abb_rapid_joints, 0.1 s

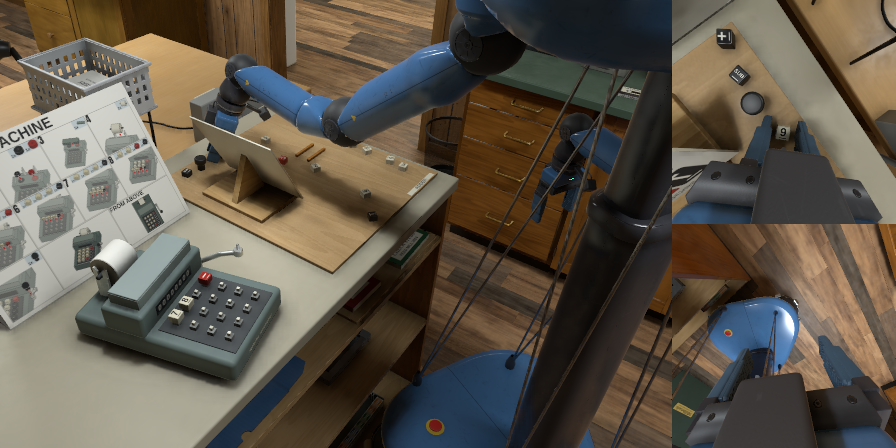R joints -1 -37 131 0 -94 1, 210 -214 771, 0 0 -100, 0 -100 0, 94. L joints 19 42 55 -17 -83 52, 665 483 867, 13 35 -93, 94 -33 0, 34. Torso joints 655. Base. Camera -570 818 1636, 69 -38 -62, -46 -89 3
T_ROB_R: MoveAbsJ [-0.7,-37.1,131.4,-0.1,-94.3,0.6], vmax, fine, tool0;
T_ROB_R: g_MoveTo 94.0;
T_ROB_L: MoveAbsJ [18.8,41.5,55.5,-17.0,-83.2,51.9], vmax, fine, tool0;
T_ROB_L: g_MoveTo 34.4;
Set_torso [655.0];
Set_base [0.0,0.0,0.0];

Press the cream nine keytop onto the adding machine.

T_ROB_L: MoveAbsJ [18.8,41.5,55.7,-17.0,-83.3,51.8], vmax, fine, tool0;
T_ROB_L: g_MoveTo 0.4;
Set_base [0.0,-0.1,0.0];
